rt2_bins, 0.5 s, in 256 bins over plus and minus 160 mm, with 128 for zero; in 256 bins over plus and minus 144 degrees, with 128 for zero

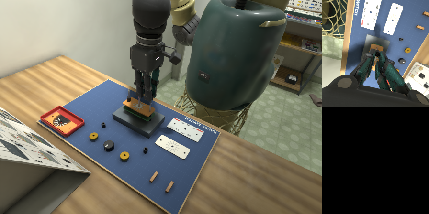R 596 22 947, 0 0 -100, 98 20 0, 12. Camera 927 346 1291, -59 -47 -65, -68 73 10

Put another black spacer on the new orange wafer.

0 128 128 119 128 128 128 255
